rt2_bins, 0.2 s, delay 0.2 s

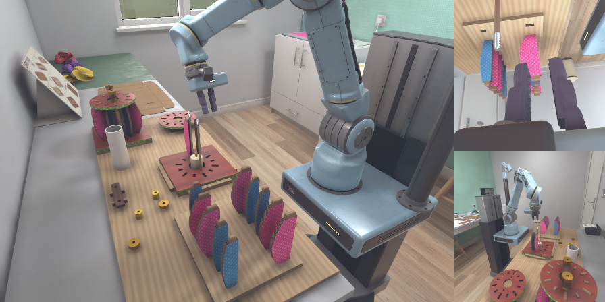R 410 -185 237, -6 38 -92, -99 -14 0, 18. Base. Camera 677 475 540, -38 -76 -53, -89 45 0

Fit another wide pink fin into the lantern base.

0 128 163 128 129 129 189 192 128 128 128
